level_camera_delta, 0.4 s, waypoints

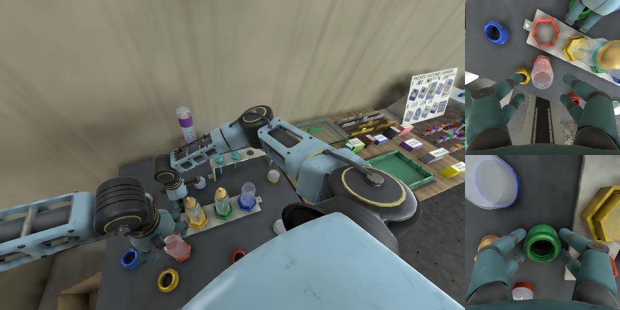R -204 606 280, 0 100 0, 33 0 -94, 49, tips 19 -32 131, 19 32 131, -19 32 131, -19 -32 131. L -173 457 100, 0 100 0, 74 0 67, 60, tips 19 38 131, 19 -38 131, -19 -38 131, -19 38 131. Base. Camera 629, 0 76 65, 100 0 0

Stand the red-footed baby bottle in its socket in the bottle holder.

R500500500500501500476t500508500i500492500m500492500r500508500 L512532486500501500488t500493500i500507500m500507500r500493500 B500500500
